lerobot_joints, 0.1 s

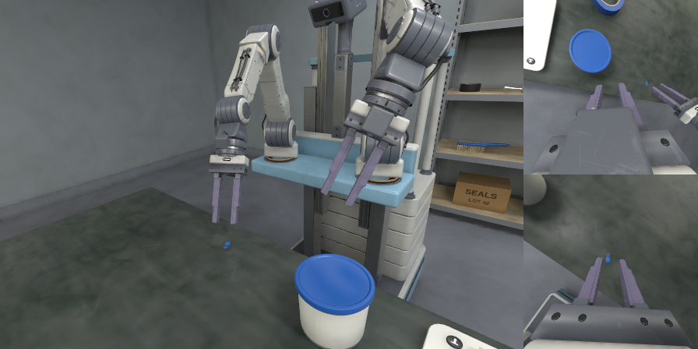R joints -22 20 109 8 21 165, 753 18 63, 44 23 -87, 49 -87 2, 30. L joints 22 8 103 27 55 -14, 715 262 174, 40 -25 -88, 29 -88 38, 30. Torso joints 488. Camera 1086 432 363, -69 -62 -36, -65 76 -5
{"right_j1.pos": -21.9, "right_j2.pos": 20.4, "right_j3.pos": 109.4, "right_j4.pos": 8.1, "right_j5.pos": 20.8, "right_j6.pos": 165.3, "right_grip.pos": 38, "left_j1.pos": 22.1, "left_j2.pos": 7.9, "left_j3.pos": 102.8, "left_j4.pos": 27.5, "left_j5.pos": 55.3, "left_j6.pos": -13.6, "left_grip.pos": 37, "t1.pos": 488.0}

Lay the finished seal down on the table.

{"right_j1.pos": -20.4, "right_j2.pos": 12.9, "right_j3.pos": 109.7, "right_j4.pos": 5.4, "right_j5.pos": 29.5, "right_j6.pos": 166.9, "right_grip.pos": 38, "left_j1.pos": 22.1, "left_j2.pos": 7.9, "left_j3.pos": 102.8, "left_j4.pos": 27.5, "left_j5.pos": 55.3, "left_j6.pos": -13.6, "left_grip.pos": 37, "t1.pos": 488.0}
